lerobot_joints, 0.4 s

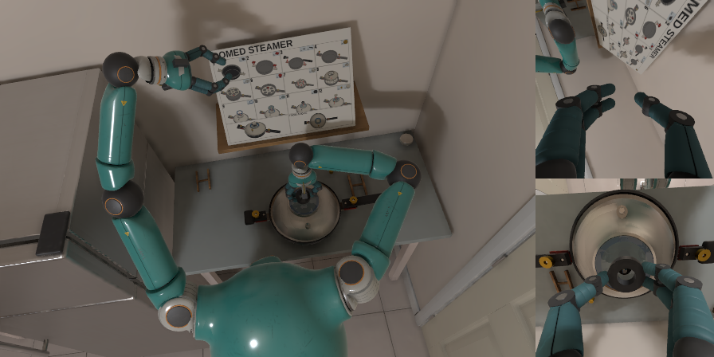R joints 98 64 -62 116 -76 97 166, 400 -145 1028, -3 2 -100, 0 100 2, 42, tips 0 -29 145, 12 30 146, -12 30 147. L joints 151 49 -72 40 -43 84 40, 483 16 1555, 33 -81 -48, 89 10 44, 26, tips 0 22 146, 12 -21 147, -12 -21 147. Torso joints 458. Base. Camera -227 -96 2178, 53 5 -85, -11 -99 -12
{"right_j1.pos": 98.5, "right_j2.pos": 63.7, "right_j3.pos": -62.1, "right_j4.pos": 116.4, "right_j5.pos": -76.1, "right_j6.pos": 96.5, "right_j7.pos": 166.2, "right_grip.pos": 33, "right_thumb_x.pos": 0.0, "right_thumb_y.pos": -29.1, "right_thumb_z.pos": 145.1, "right_index_x.pos": 11.5, "right_index_y.pos": 29.7, "right_index_z.pos": 146.4, "right_middle_x.pos": -11.5, "right_middle_y.pos": 29.7, "right_middle_z.pos": 146.6, "left_j1.pos": 150.9, "left_j2.pos": 48.8, "left_j3.pos": -72.1, "left_j4.pos": 39.7, "left_j5.pos": -42.8, "left_j6.pos": 83.6, "left_j7.pos": 40.5, "left_grip.pos": 21, "left_thumb_x.pos": 0.0, "left_thumb_y.pos": 22.2, "left_thumb_z.pos": 145.6, "left_index_x.pos": 11.5, "left_index_y.pos": -20.9, "left_index_z.pos": 146.8, "left_middle_x.pos": -11.5, "left_middle_y.pos": -21.0, "left_middle_z.pos": 146.6, "t1.pos": 458.5, "forward.pos": 0.0, "left.pos": 0.0, "turn_left.pos": 0.0}

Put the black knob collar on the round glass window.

{"right_j1.pos": 97.3, "right_j2.pos": 63.9, "right_j3.pos": -62.5, "right_j4.pos": 116.8, "right_j5.pos": -77.5, "right_j6.pos": 95.5, "right_j7.pos": 165.8, "right_grip.pos": 22, "right_thumb_x.pos": 0.0, "right_thumb_y.pos": -14.1, "right_thumb_z.pos": 140.7, "right_index_x.pos": 11.5, "right_index_y.pos": 16.8, "right_index_z.pos": 143.4, "right_middle_x.pos": -11.5, "right_middle_y.pos": 16.9, "right_middle_z.pos": 143.6, "left_j1.pos": 150.9, "left_j2.pos": 48.8, "left_j3.pos": -72.1, "left_j4.pos": 39.7, "left_j5.pos": -42.8, "left_j6.pos": 83.6, "left_j7.pos": 40.5, "left_grip.pos": 21, "left_thumb_x.pos": 0.0, "left_thumb_y.pos": 22.3, "left_thumb_z.pos": 145.6, "left_index_x.pos": 11.5, "left_index_y.pos": -20.8, "left_index_z.pos": 146.8, "left_middle_x.pos": -11.5, "left_middle_y.pos": -20.6, "left_middle_z.pos": 146.5, "t1.pos": 458.5, "forward.pos": 0.0, "left.pos": 0.0, "turn_left.pos": 0.0}
